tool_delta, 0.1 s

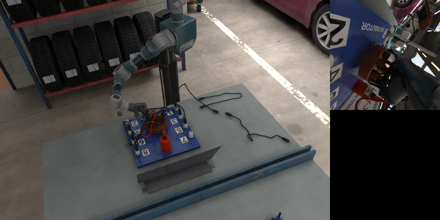R -209 1186 1204, 57 28 -77, 78 12 62, 4, tips 18 32 106, 18 58 109, 6 45 62, -10 43 55, -22 42 50. Base. Camera 1283, -6 68 73, 100 9 0

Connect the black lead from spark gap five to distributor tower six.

R504497501500500500496t501512493i504483489m500500500r500500500l500500501 B500500500
